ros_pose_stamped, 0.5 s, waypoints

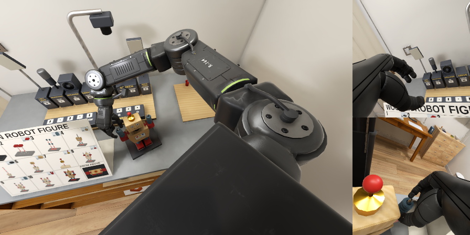R 451 -55 1030, -18 -12 -98, -54 84 0, 20, tips 13 17 105, 13 62 106, 5 36 62, -8 34 55, -18 33 49. L 581 201 1214, 38 -34 -86, -92 0 -40, 35, tips 13 -15 104, 20 -63 105, 5 -63 106, -8 -33 55, -18 -33 50. Base. Head -43 57. Camera 106 -47 1532, 39 -37 -84, -68 -73 0
right_pose: {position: {x: 0.4506, y: -0.0554, z: 1.0303}, orientation: {x: 0.278, y: -0.954, z: 0.030, w: 0.105}}
right_gripper: {position: 0.0200}
right_thumb: {thumb_x: 0.0127, thumb_y: 0.0166, thumb_z: 0.1048}
right_index: {index_x: 0.0130, index_y: 0.0623, index_z: 0.1060}
right_middle: {middle_x: 0.0050, middle_y: 0.0361, middle_z: 0.0621}
right_ring: {ring_x: -0.0081, ring_y: 0.0345, ring_z: 0.0548}
right_little: {little_x: -0.0183, little_y: 0.0335, little_z: 0.0491}
left_pose: {position: {x: 0.5811, y: 0.2013, z: 1.2135}, orientation: {x: -0.656, y: 0.707, z: -0.263, w: 0.022}}
left_gripper: {position: 0.0353}
left_thumb: {thumb_x: 0.0126, thumb_y: -0.0149, thumb_z: 0.1042}
left_index: {index_x: 0.0204, index_y: -0.0628, index_z: 0.1051}
left_middle: {middle_x: 0.0054, middle_y: -0.0628, middle_z: 0.1055}
left_ring: {ring_x: -0.0084, ring_y: -0.0333, ring_z: 0.0548}
left_little: {little_x: -0.0180, little_y: -0.0327, little_z: 0.0498}
base: {forward: 0.0000, left: 0.0000, turn_left: 0.000}
head: {pan: -0.753, tilt: 1.000}

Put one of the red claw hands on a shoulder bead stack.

right_pose: {position: {x: 0.4538, y: -0.0725, z: 1.1292}, orientation: {x: 0.208, y: -0.971, z: 0.027, w: 0.114}}
right_gripper: {position: 0.0198}
right_thumb: {thumb_x: 0.0129, thumb_y: 0.0168, thumb_z: 0.1048}
right_index: {index_x: 0.0129, index_y: 0.0617, index_z: 0.1060}
right_middle: {middle_x: 0.0050, middle_y: 0.0362, middle_z: 0.0623}
right_ring: {ring_x: -0.0081, ring_y: 0.0337, ring_z: 0.0553}
right_little: {little_x: -0.0175, little_y: 0.0328, little_z: 0.0504}
left_pose: {position: {x: 0.5812, y: 0.2014, z: 1.2135}, orientation: {x: -0.656, y: 0.707, z: -0.263, w: 0.023}}
left_gripper: {position: 0.0357}
left_thumb: {thumb_x: 0.0128, thumb_y: -0.0145, thumb_z: 0.1042}
left_index: {index_x: 0.0204, index_y: -0.0627, index_z: 0.1050}
left_middle: {middle_x: 0.0054, middle_y: -0.0627, middle_z: 0.1055}
left_ring: {ring_x: -0.0085, ring_y: -0.0333, ring_z: 0.0549}
left_little: {little_x: -0.0178, little_y: -0.0327, little_z: 0.0498}
